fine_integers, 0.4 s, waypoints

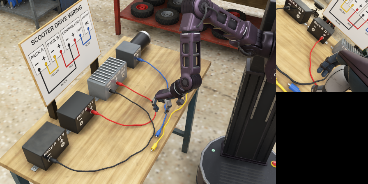R 340 -463 139, 6 -1 -100, -17 -99 0, 26, tips 13 20 105, 20 58 106, 5 59 105, -8 34 55, -18 33 50. Base. Camera 1221 -302 1072, -70 -21 -68, -28 96 0
33982,-46284,13874,31231,-2606,1014,2602,1277,1996,10468,1976,5850,10553,510,5866,10513,-843,3425,5512,-1804,3302,4979,0,0,0

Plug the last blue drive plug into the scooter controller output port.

33975,-46275,8266,31239,-2593,987,2577,1250,2046,10467,1888,5796,10470,508,5844,10587,-845,3425,5513,-1783,3305,4979,-11,8,3
